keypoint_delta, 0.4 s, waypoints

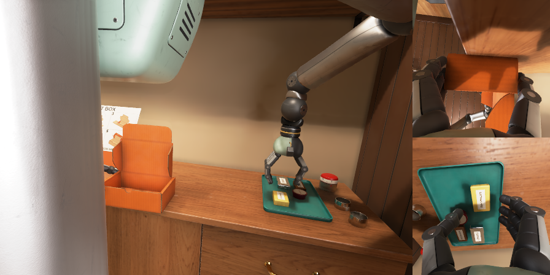R 274 266 669, -1 100 1, -97 -1 23, 68, tips 0 -44 145, 23 41 147, 0 41 147, -23 42 147. L -300 315 656, 81 56 -14, 17 -1 98, 125, tips 0 74 144, 23 -68 146, 0 -68 146, -23 -68 146. Base. Camera 354, 1 21 98, 100 -6 0

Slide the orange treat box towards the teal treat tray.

R500500501496499500505499498t500502500i500499500m500499500r500499500 L500501500496500482503500518t500472507i500517504m500517503r500515503 B500500500
